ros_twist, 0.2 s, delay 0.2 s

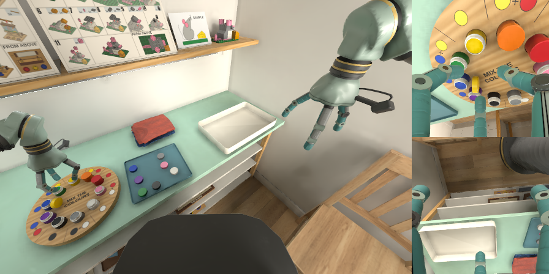R 423 -305 1114, 0 0 -100, 0 100 0, 142, tips 0 -82 147, 71 41 147, -71 41 147. L 392 551 878, -22 7 -97, 53 -83 -17, 54, tips 0 35 146, 30 -17 146, -30 -17 146. Base. Camera 107 0 1381, 72 -1 -69, -1 -100 0

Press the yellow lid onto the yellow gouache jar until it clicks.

right_twist: {linear: {x: 0.000, y: 0.000, z: 0.000}, angular: {x: 0.00, y: 0.00, z: 0.00}}
right_gripper: {position: 0.142}
right_thumb: {thumb_x: 0.000, thumb_y: 0.000, thumb_z: 0.000}
right_index: {index_x: 0.000, index_y: 0.000, index_z: 0.000}
right_middle: {middle_x: 0.000, middle_y: 0.000, middle_z: 0.000}
left_twist: {linear: {x: -0.049, y: -0.018, z: -0.001}, angular: {x: 0.01, y: 0.31, z: -0.62}}
left_gripper: {position: 0.054}
left_thumb: {thumb_x: 0.000, thumb_y: 0.000, thumb_z: 0.000}
left_index: {index_x: 0.000, index_y: 0.000, index_z: 0.000}
left_middle: {middle_x: 0.000, middle_y: 0.000, middle_z: 0.000}
cmd_vel: {linear: {x: 0.000, y: 0.000}, angular: {z: 0.00}}
